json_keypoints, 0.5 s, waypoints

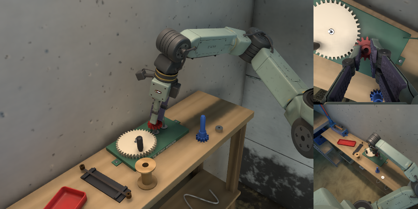R 633 212 82, 25 10 -96, 40 -91 0, 15. Camera 121 677 552, 62 -58 -53, -71 -71 -6
{"arm": {"points": [603.0, 199.3, 197.4, 625.6, 228.0, 81.7, 639.9, 195.7, 81.9]}}

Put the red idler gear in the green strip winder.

{"arm": {"points": [603.4, 199.0, 186.9, 628.9, 220.8, 71.2, 637.1, 202.2, 71.3]}}
